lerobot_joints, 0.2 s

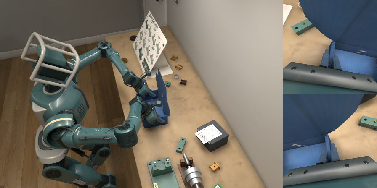R joints 107 30 -116 110 -122 66 93, 534 -106 40, 61 -3 -79, -3 -100 1, 9. L joints 89 35 -95 109 -130 75 80, 542 104 42, 62 -2 -78, -3 -100 0, 9. Torso joints 322. Base. Camera 281 -1058 1203, 12 71 -69, 97 -22 -7
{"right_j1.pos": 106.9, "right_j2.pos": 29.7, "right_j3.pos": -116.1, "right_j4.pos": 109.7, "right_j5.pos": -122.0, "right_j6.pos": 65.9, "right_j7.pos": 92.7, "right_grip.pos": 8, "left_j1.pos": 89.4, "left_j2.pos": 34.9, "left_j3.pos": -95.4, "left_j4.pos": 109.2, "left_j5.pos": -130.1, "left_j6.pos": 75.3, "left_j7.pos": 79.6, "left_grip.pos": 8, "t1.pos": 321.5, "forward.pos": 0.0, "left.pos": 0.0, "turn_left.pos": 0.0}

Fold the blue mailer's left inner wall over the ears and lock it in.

{"right_j1.pos": 106.4, "right_j2.pos": 29.5, "right_j3.pos": -116.7, "right_j4.pos": 109.3, "right_j5.pos": -122.0, "right_j6.pos": 65.7, "right_j7.pos": 92.2, "right_grip.pos": 0, "left_j1.pos": 88.6, "left_j2.pos": 34.0, "left_j3.pos": -98.0, "left_j4.pos": 107.4, "left_j5.pos": -130.6, "left_j6.pos": 73.1, "left_j7.pos": 80.3, "left_grip.pos": 7, "t1.pos": 317.4, "forward.pos": 0.1, "left.pos": -0.1, "turn_left.pos": 0.0}
